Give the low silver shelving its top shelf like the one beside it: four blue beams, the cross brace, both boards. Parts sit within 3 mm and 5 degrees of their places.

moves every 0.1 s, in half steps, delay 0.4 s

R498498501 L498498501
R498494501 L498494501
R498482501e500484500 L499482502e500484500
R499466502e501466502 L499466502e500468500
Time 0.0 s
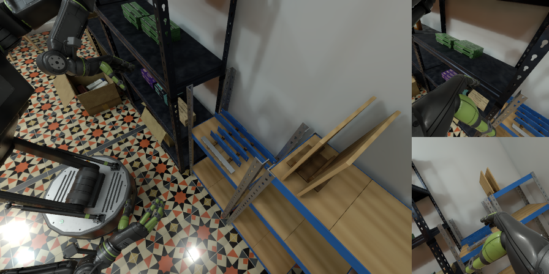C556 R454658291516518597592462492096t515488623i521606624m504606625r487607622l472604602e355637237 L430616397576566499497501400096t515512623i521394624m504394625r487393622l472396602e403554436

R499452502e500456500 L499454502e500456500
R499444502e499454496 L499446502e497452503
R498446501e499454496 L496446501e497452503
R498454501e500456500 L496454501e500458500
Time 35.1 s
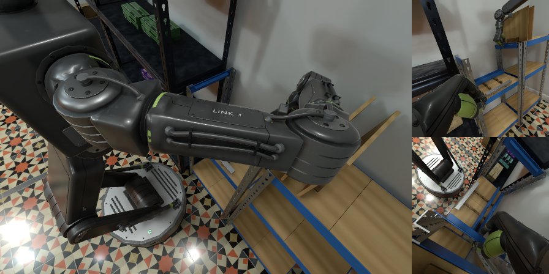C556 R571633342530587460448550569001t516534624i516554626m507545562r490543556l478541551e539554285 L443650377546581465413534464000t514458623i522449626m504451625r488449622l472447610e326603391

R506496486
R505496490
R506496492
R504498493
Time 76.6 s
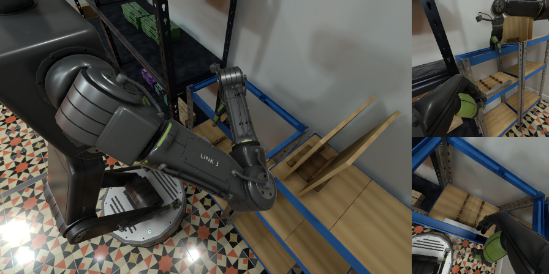C556 R520636360461591484583542537040t515519624i524574625m506573625r490541561l478539555e526596283 L443650377546581465413534464000t514458623i522449626m504451625r488449622l472447610e326603391

R502466501510488478500r500499501l500500502
R501472502508490483500e506484492
R501480502504494486500r500499501l500500501
R501488502504496491500
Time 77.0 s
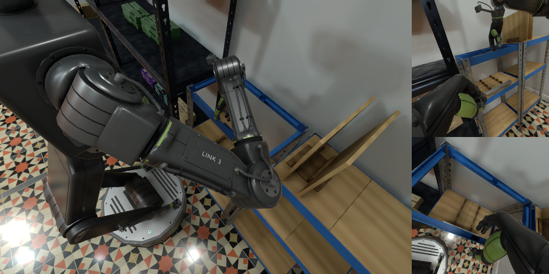C556 R521628360470594486585533542041t515519624i524575625m506574625r490542565l479539558e528593283 L443650377546581465413534464000t514458623i522449626m504451625r488449622l472447610e326603391

R500494500503498495500
hold
R500498500
hold
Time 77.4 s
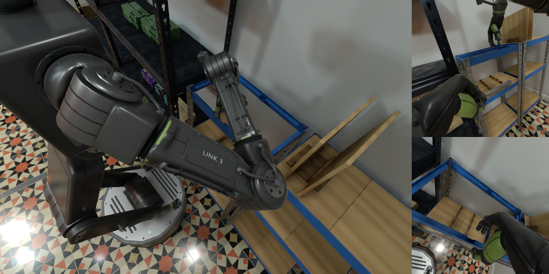C556 R522623361483598490585520549041t515519624i524575625m506574625r490540566l478539559e529590282 L443650377546581465413534464000t514458623i522449626m504451625r488449622l472447610e326603391

hold
B496500498
B484499491
B470498483
B460498477
B459498477
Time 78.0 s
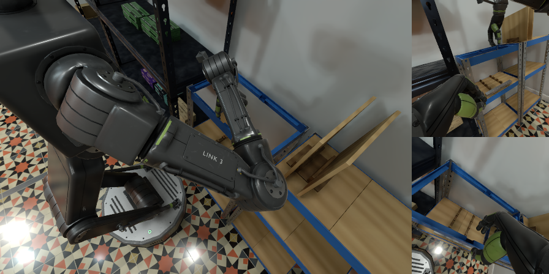C556 R522622361485598491585518550041t515519624i524575625m506574625r490540566l478539559e529590282 L443650377546581465413534464000t514458623i522449626m504451625r488449622l472447610e326603391

B467498481
B481499489
hold
hold
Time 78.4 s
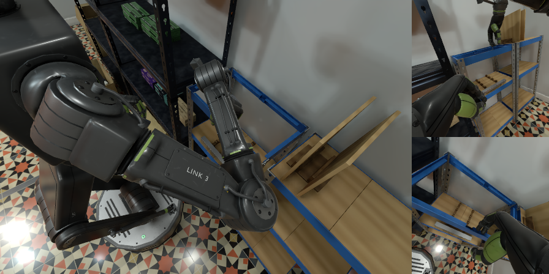C556 R516622349484598491587518546041t515519624i524575625m506574625r490540566l478539559e519590269 L437650368545581463412534468000t514458623i522449626m504451625r488449622l472447610e320602387

hold
R495498497500498500500
hold
hold
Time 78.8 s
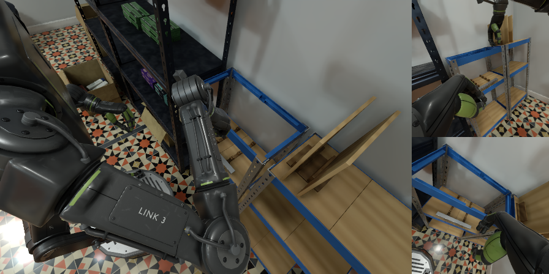C556 R508622337484598492589517543041t515519624i524575625m506574625r490540566l478539559e509590258 L430650360544581462411534471000t514458623i522449626m504451625r488449622l472447610e316603384

hold
hold
hold
R499504502m500501500
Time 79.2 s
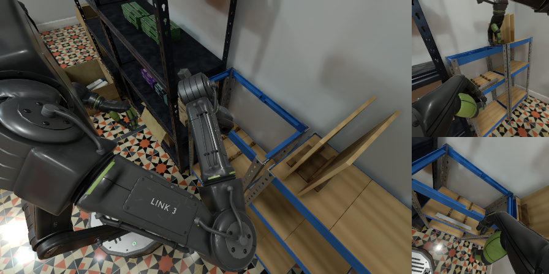C556 R509622339484598492588518543041t515519624i524575625m506574625r490540566l478539559e510590259 L432650361543581461410534471000t514458623i522449626m504451625r488449622l472447610e316603384

R493524510501494498500
R485552519503488495500
R479578529506482492500
R476596534507480490500
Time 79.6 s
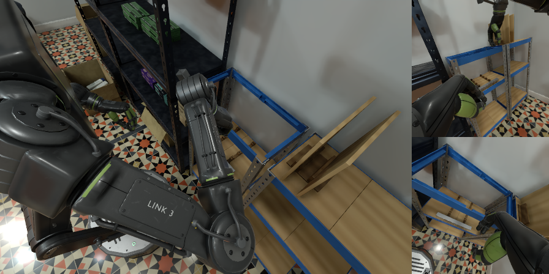C556 R509622338484598492588518543041t515519624i524575625m506574625r490540566l478539559e510590259 L431650361543581461411534471000t514458623i522449626m504451625r488449622l472447610e316603384

R482606532508484485500
R491610526512488482500
R501612518517492479500e463538486
R510612514518498476500e463536486
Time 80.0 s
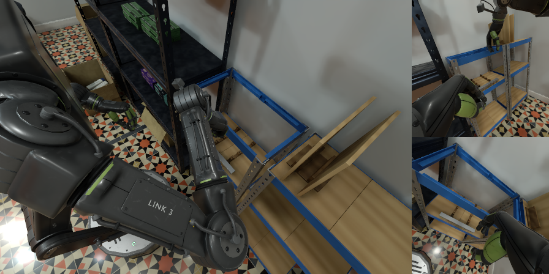C556 R506633342488599493585514551041t515519624i524575625m506575625r490540566l478539559e507595259 L431650361543581461411534471000t514458623i522449626m504451625r488449622l472447610e316603384

R518610513518500476500
R524606518515500479500
R542596532507500481500
R558580544500500485500e488530562
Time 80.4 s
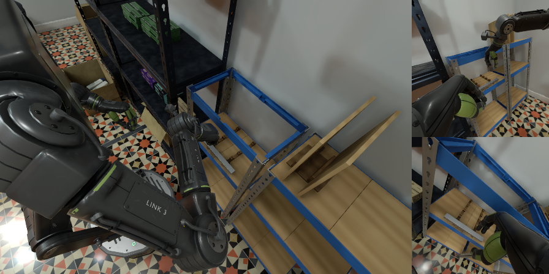C556 R505657348501600500580499560041t515519624i524575625m506575625r490540566l478539559e499605258 L431650361543581461411534471000t514458623i522449626m504451625r488449622l472447610e316603384

R559558546495500489500
R550542538494502493500
R535528527495502495500
R524516518497500497500
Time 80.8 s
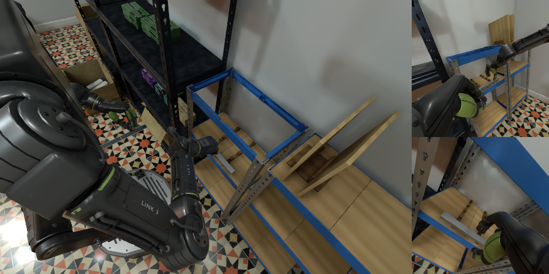C556 R511680353517598509578481559041t515519624i524575625m506575625r490540566l478539559e491614261 L431650361543581461411534471000t514458623i522449626m504451625r488449622l472447610e316603384

R513508509
R507504502
hold
hold
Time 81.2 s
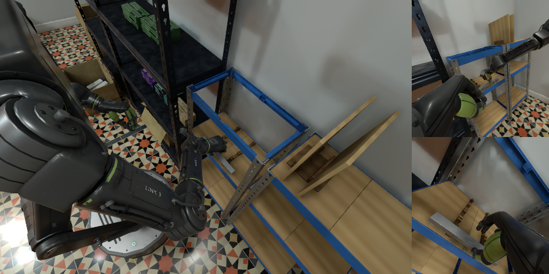C556 R522691361522597504577480560041t515519624i524575625m506575625r490540566l478539559e491617274 L431650361543581461410534471000t514458623i522449626m504451625r488449622l472447610e316603384

hold
R498520499499500498500
R497542497
R497542497
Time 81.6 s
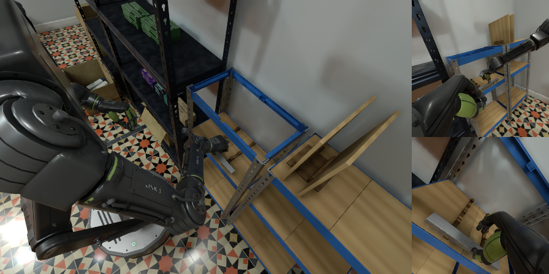C556 R524692363523597504577479560041t515519624i524575625m506575625r490540566l478539559e491617276 L431650361543581461411534471000t514458623i522449626m504451625r488449622l472447610e316603384

R499528498
R501516498
R500508500
R500504500
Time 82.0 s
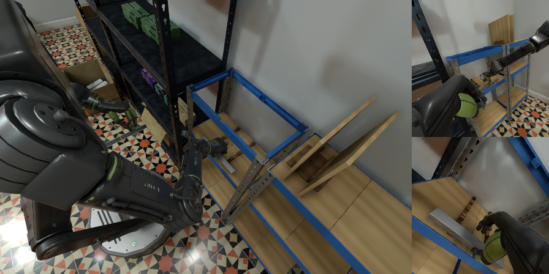C556 R523698362523597504577479561041t515519624i524575625m506575625r490540566l478539559e489619277 L431650361543581461411534471000t514458623i522449626m504451625r488449622l472447610e316603384

hold
hold
hold
Rt500504500i500495500m500495500
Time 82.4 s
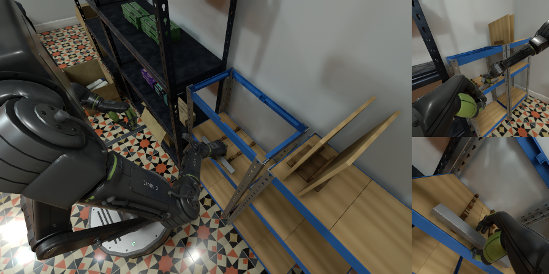C556 R523701362524597504577479560041t515519624i524575625m506575625r490540566l478539559e487620279 L431650361543581461411534471000t514458623i522449626m504451625r488449622l472447610e316603384

hold
Rt500504500i500495500m500495500
Rt500499500i500495500m500495500
Ri500495500m500495500
Ri500495500m500495500
R500498500i500495500m500495500
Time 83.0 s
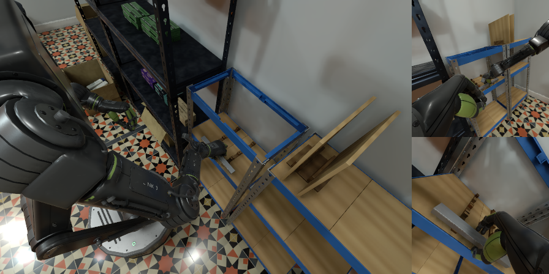C556 R523702362524597504577479560035t515521624i524571625m506571625r490540566l478539559e487621279 L431650361543581461411534471000t514458623i522449626m504451625r488449622l472447610e316603384

Ri500494500m500495500
Ri500494500m500495500
Ri499494500m500495500
Ri499494500m500495500
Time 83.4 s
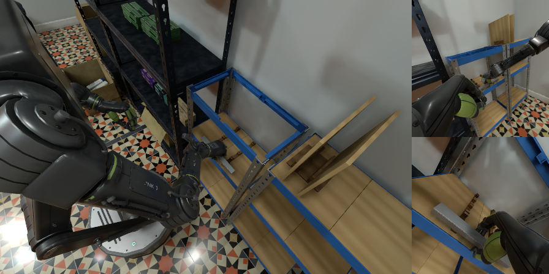C556 R523701362524597504577479560030t515520624i524565625m506565625r490540566l478539559e487621279 L431650361543581461411534471000t514458623i522449626m504451625r488449622l472447610e316603384

Ri500497499m500495500
Ri500500499m500495500
Rt501507500i500496499m500499499
Rt502516498i499493498m499496497r500500498l501500498
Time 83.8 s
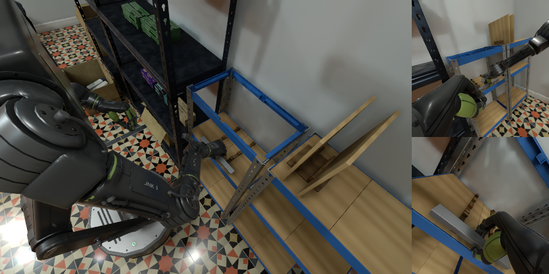C556 R523701362524597504577479560024t515520624i524558626m506559625r490540566l478539559e487620279 L431650361543581461411534471000t514458623i522449626m504451625r488449622l472447610e316603384

Rt502522495i498489496m499492495r500500497
R500492500t502522495i497488496m499491495r500500497l501500497e510494499
R500478500t502523494i497487495m500489495r500500497
R496462495r500500497l501500497
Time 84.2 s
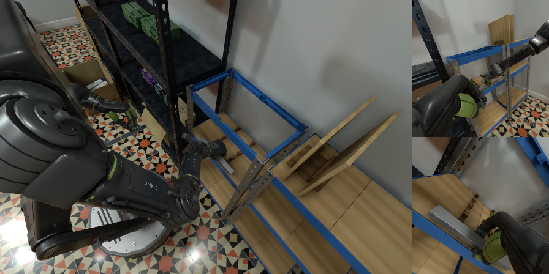C556 R523701362524597504577479560022t514519624i524556625m507556626r490540566l478539559e487620279 L431650361543581461411534471000t514458623i522449626m504451625r488449622l472447610e316603384

R484452488m499490496r500500497
R468442474
R450432462t503523494i496488496r500501497l500500498
R444424458498500501500e508480441
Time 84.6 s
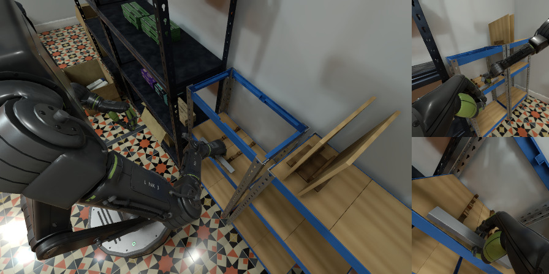C556 R523699362524597504577479560019t514521625i524555626m506556625r490540563l479539556e488619279 L431650361543581461411534471000t514458623i522449626m504451625r488449622l472447610e316603384

R450414462e513476451
R461406472r499501498l500501499e514476463
R476398482e520474474
R487392489e523474485
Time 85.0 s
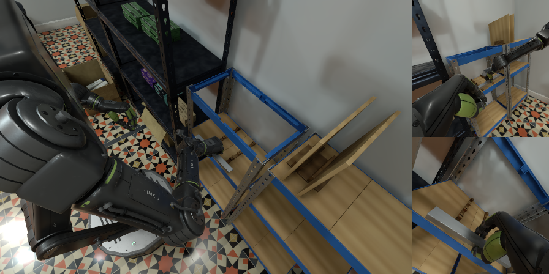C556 R516687357524597504577479560019t514521625i525554626m506556625r490540559l479539554e490617268 L431650361543581461410534471000t514458623i522449626m504451625r488449622l472447610e316603384

R490392493r500501499l500501499e523474491
R492392494500496500500e526472497
R496392499500492500500e531468499
R502390501500486500500e535460500
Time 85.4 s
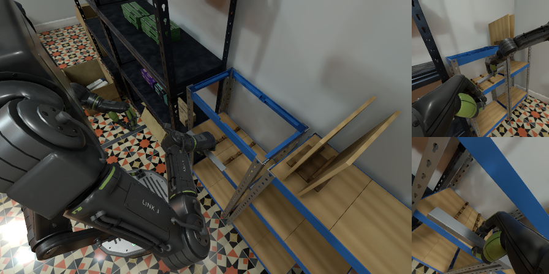C556 R508667350524597504577479560019t514521625i524555626m506555625r490541557l479540552e493611259 L431650361543581461411534471000t514458623i522449626m504451625r488449622l472447610e316603384

R507390504500480500500e537452500
R515404510498472501500e540444493
R524426518498462501500
R532450524500454500500
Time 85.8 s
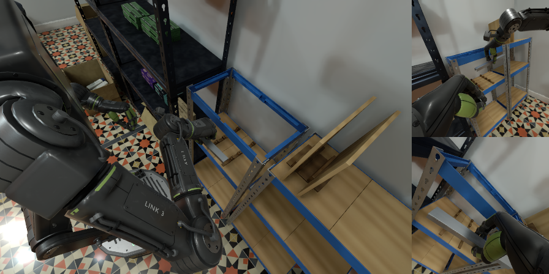C556 R506644349523597504575479562019t514521625i524555626m506555625r490542556l478541551e499605258 L431650361543581461410534471000t514458623i522449626m504451625r488449622l472447610e316603384

R536472525500452500500
R538484524501452502500
R539488526501452502500
R539488526502452501500
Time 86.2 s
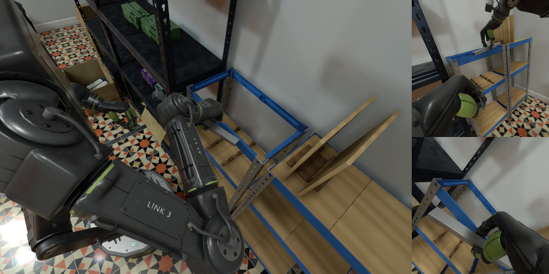C556 R509623351522597508560480577019t514521625i524555626m506555625r490542556l478541551e507593256 L431650361543581461411534471000t514458623i522449626m504451625r488449622l472447610e316603384

R539488526502452501500
R541492528500454500500
R544496531500452500500
R545502533500452500500i497487494m500491496r500501499l500501500
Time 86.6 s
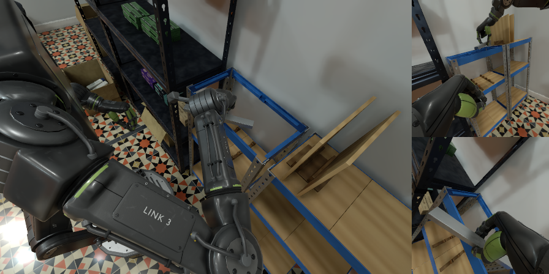C556 R517619357517597515529481594019t514521625i524555626m506555625r490542556l478541551e510583252 L431650361543581461411534471000t514458623i522449626m504451625r488449622l472447610e316603384

R547508534502452499500
R550514538502452499500
R551516540502452499500
R545516535500456500500
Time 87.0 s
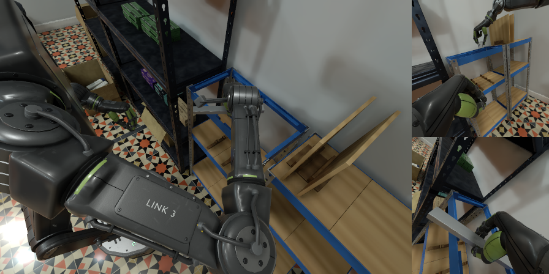C556 R526618363510598520494481598019t514521625i524555626m506555625r490542556l478541551e514579256 L431650361543581461411534471000t514458623i522449626m504451625r488449622l472447610e316603384

R537512527499466498500
R526510520501476498500
R516504512501484498500
R510500505499490498500
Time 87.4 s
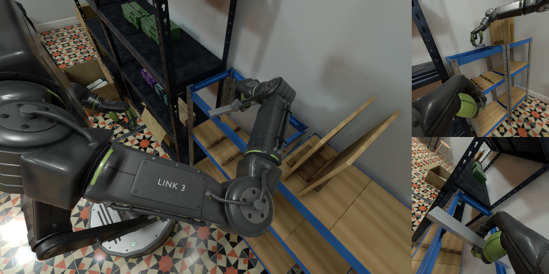C556 R537621371501597523460480589019t514521625i523554626m507555626r490543556l478542551e517582273 L432650361543581461410534471000t514458623i522449626m504451625r488449622l472447610e316603384

R506500500
R502500499500498500500
hold
R500496500
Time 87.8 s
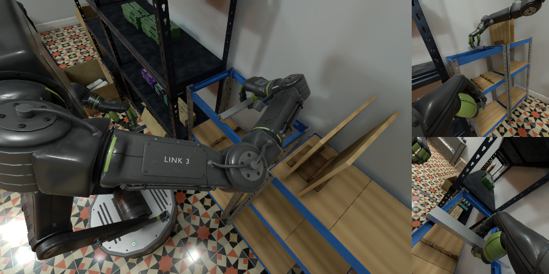C556 R543623377497597523442479579019t514521625i523554626m507555626r490543556l478542551e517581289 L432650361543581461410534471000t514458623i522449626m504451625r488449622l472447610e316603384

hold
hold
hold
hold
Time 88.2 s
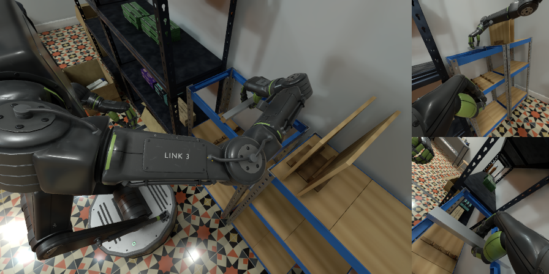C556 R544624377496597523440480577019t514521625i523554626m507555626r490543556l478542551e517581291 L432650361543581461410534471000t514458623i522449626m504451625r488449622l472447610e316603384

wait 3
R494500500496500501500
R492504500494502502500
R492508502492502502500t504523494m499492496
R492510502490502503500
R492508502490504503500
R494508502492504502500
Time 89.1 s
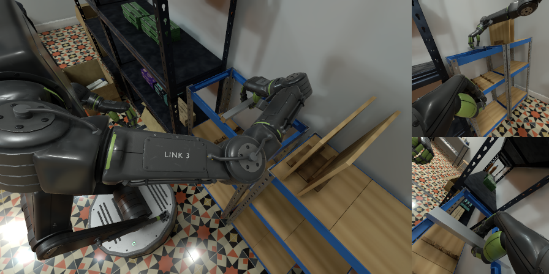C556 R543624377496598521441481578019t514521625i523554626m507555626r490543556l478542551e517581292 L432650361543581461410534471000t514458623i522449626m504451625r488449622l472447610e316603384

R496508501
R498510501
R503510503
R508506506
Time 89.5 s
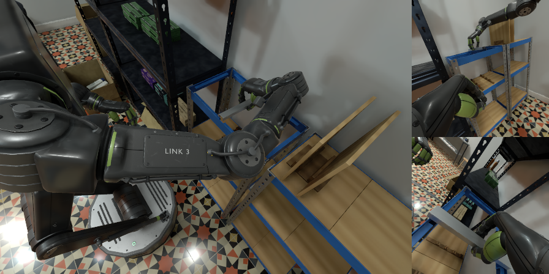C556 R542627377494599515443485581019t514521625i523555626m507555626r490543556l478542551e517581294 L432650361543581461410534471000t514458623i522449626m504451625r488449622l472447610e316603384

R505502503501500498500
R498504501505500495500
R495506497504500493500
R495504497504500493500
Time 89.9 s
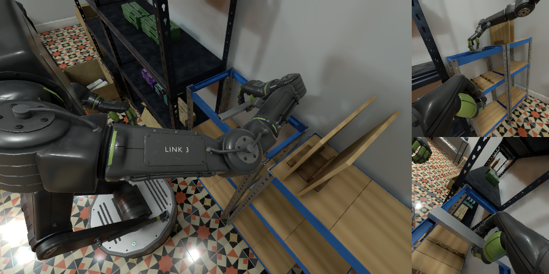C556 R543630378494599514443485581019t514521625i523555626m507555626r490543556l478542551e516581296 L432650361543581461410534471000t514458623i522449626m504451625r488449622l472447610e316603384

R494502500
R491500505
R490498507
R491498507e502494501
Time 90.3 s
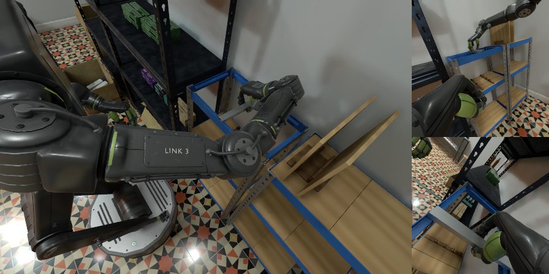C556 R543631379498599516443486581019t515521625i523555626m507555625r490543556l478542551e516582295 L432650361543581461410534471000t514458623i522449626m504451625r488449622l472447610e316603384

R494498502
R499500496
R500504494
R502508493
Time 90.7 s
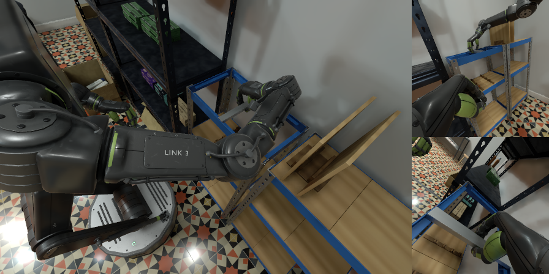C556 R542632380499599517442486580019t514521625i523554626m507555625r490543556l478542551e516583294 L432650361543581461410534471000t514458623i522449626m504451625r488449622l472447610e316603384

R503512495
R499512498
R498506499
Li499503499
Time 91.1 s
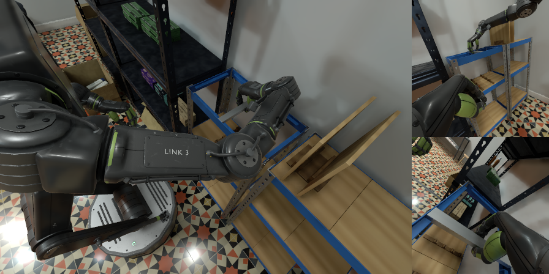C556 R542632380499599517442485580019t514521625i523554626m507555625r490543556l478542551e516583294 L432650361543581461410534471000t514458623i522449626m504451625r488449622l472447610e316603384

R499498498
hold
hold
hold
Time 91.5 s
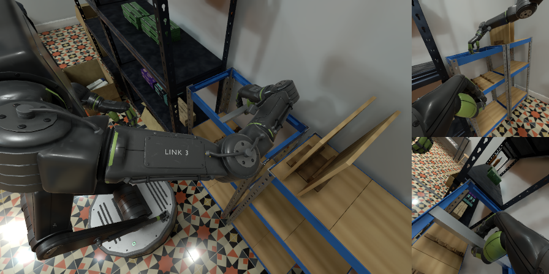C556 R542635379499599517442485580019t514521625i523554626m507555625r490543556l478542551e516584294 L432650361543581461410534471000t514458623i522449626m504451625r488449622l472447610e316603384

Rt502512498i499494498m499496499
Rt499500500i500499500m500499500
Rt500498500i500502500m500502500
Rt500496499i500504499m500504499
Rt501492499i501516499m500517499r500499502l500499501
Rt501490500i500521500m500520500r500496503l501497503 Li500502499
Rt501497500i500516500m500514500r500498506l500499504
Rt500504500r500499504l501499503
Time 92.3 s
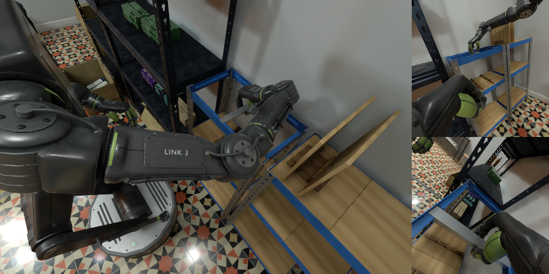C556 R542635379499599517442486580023t514518625i523556626m506557626r490543556l478542551e516584294 L432650361543581461410534471000t514458623i521449626m504451625r488449622l472447610e316603384

Rt500507500i500501500r500500503l500501504
Rr500500502l501499504
Rr500500502l501499504
R498496499r500500502
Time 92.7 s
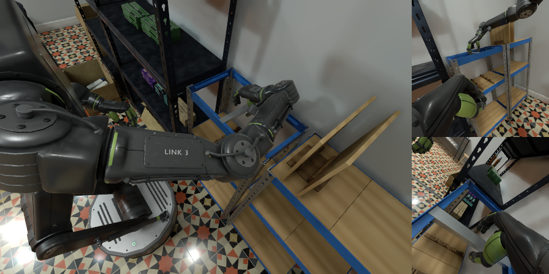C556 R542635379499599517442486580050t515511624i524576625m506576625r490540560l478540554e516584294 L432650361543581461410534471000t514458623i521449625m504451625r488449622l472447610e316603384

R498492499r500500502l500500501
R497486497r500500502
R495476495
R492462494
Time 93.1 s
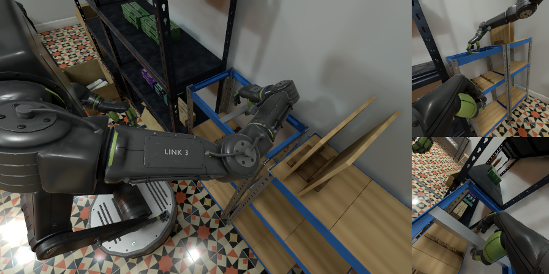C556 R542635379499599517442486580044t515517624i524576625m506576625r490540563l479539559e516584294 L432650361543581461410534471000t514458623i521449625m504451625r488449622l472447610e316603384

R484454482
R476452459
R471456444
R469462436
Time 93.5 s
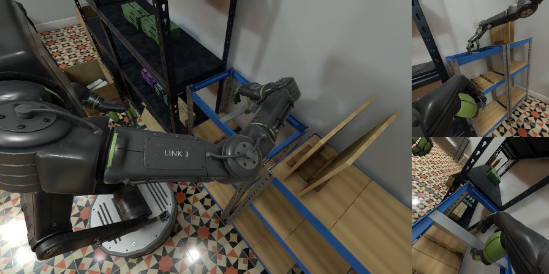C556 R541631379499599517442486580044t515517624i524576625m506576625r490540566l479539560e516583293 L432650361543581461410534471000t514458623i521449625m504451625r488449622l472447610e316603384

R471468442
R477476457e498488449
R484482471e499488467
R491488484e499492482
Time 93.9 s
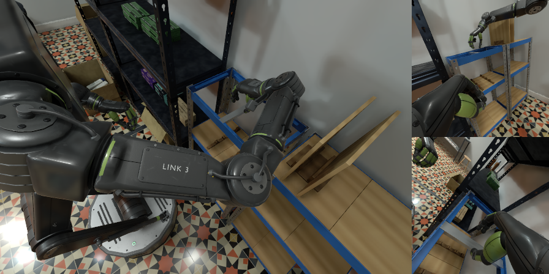C556 R537622370499599517443486581044t515517624i524576625m506576625r490540566l479539560e518581281 L432650361543581461410534471000t514458623i521449625m504451625r488449622l472447610e316603384

R495494491
R497498497
hold
hold
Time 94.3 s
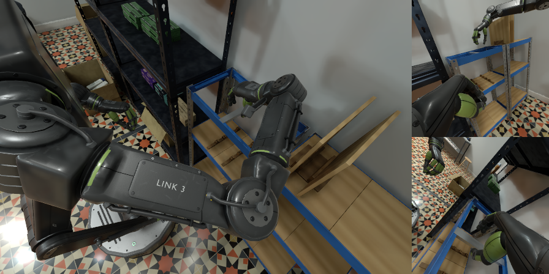C556 R532617361499599517443486581044t515517624i524576625m506576625r490540566l479539560e517579269 L432650361543581461410534471000t514458623i521449625m504451625r488449622l472447610e316603384

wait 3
Rt500497501i500504501m500502501r500500501
Rt500488502i499514502m500509502r500499514l501499504
Rt500479500i498521500m499520501r498511540l501500525
Rt500476498i497520498m498525499r497540552l497523546
Rt500483497i498515497m498520498r496564538l492558538
